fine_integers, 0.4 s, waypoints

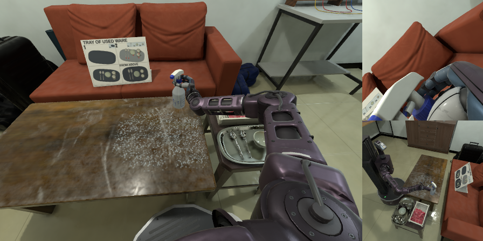R 671 -263 199, 86 51 0, 51 -86 0, 46, tips 13 9 105, 18 63 105, 3 71 105, -11 68 102, -23 64 92. Base. Head -24 49. Camera 123 -34 572, 60 -27 -75, -41 -91 0
67074,-26321,19855,-19226,-5282,-19139,4607,1259,855,10476,1793,6345,10548,311,7099,10522,-1088,6794,10221,-2301,6446,9158,0,0,0,-4202,8505

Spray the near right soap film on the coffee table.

65161,-25942,19860,-19223,-5289,-19150,3638,1260,762,10473,1805,6354,10526,306,7113,10524,-1081,6780,10264,-2302,6507,9159,-7,8,6,-4204,8505
